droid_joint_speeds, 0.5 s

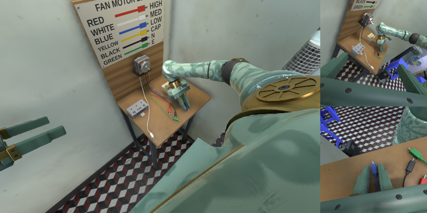R joints 55 57 -64 75 140 -142 75, 355 -435 16, -67 4 -74, 6 100 0, 20. L joints 41 29 -22 125 -120 86 -26, 446 42 285, 13 -91 -38, -88 -28 38, 110. Torso joints 254. Base. Camera 156 -51 557, 43 -42 -80, -69 -72 0

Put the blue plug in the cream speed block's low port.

[0.00, 0.00, -0.01, 0.00, 0.01, 0.00, 0.00, 1.00, 0.00, 0.00, 0.00, 0.00, 0.00, 0.00, 0.00, 0.00, 0.000, 0.000, 0.000, 0.000]
